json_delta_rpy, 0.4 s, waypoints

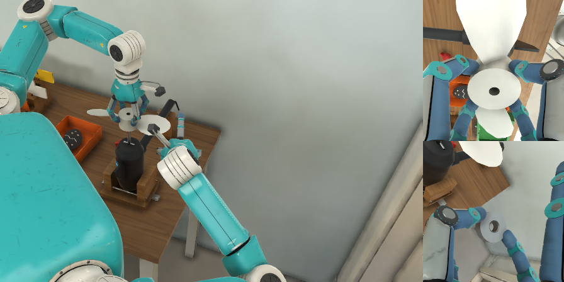R 395 49 1105, 46 69 -56, 83 -56 0, 27, tips 0 -20 122, 83 0 119, 0 21 122, -83 0 119. L 357 247 1085, 0 1 -100, -5 -100 -1, 46, tips 0 31 121, 30 0 122, 0 -29 122, -30 0 122. Base. Camera -68 -611 1877, 48 56 -67, 81 -57 10

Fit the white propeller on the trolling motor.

{"right": {"position": {"x": 0.0, "y": -0.1, "z": 0.1}, "grip": 0.10, "thumb": {"thumb_x": 0.0, "thumb_y": 16.1, "thumb_z": -8.1}, "index": {"index_x": 2.5, "index_y": 0.0, "index_z": -1.8}, "middle": {"middle_x": 0.0, "middle_y": -24.9, "middle_z": -14.0}, "ring": {"ring_x": -2.5, "ring_y": 0.0, "ring_z": -1.9}}, "left": {"position": {"x": -1.0, "y": 2.0, "z": -8.4}, "rotation": {"roll": 0.0, "pitch": 0.1, "yaw": -0.8}, "grip": 0.25, "thumb": {"thumb_x": 0.0, "thumb_y": -19.2, "thumb_z": -8.5}, "index": {"index_x": -35.0, "index_y": 3.0, "index_z": -19.0}, "middle": {"middle_x": 0.0, "middle_y": 34.0, "middle_z": -19.0}, "ring": {"ring_x": 35.0, "ring_y": 3.0, "ring_z": -20.0}}}
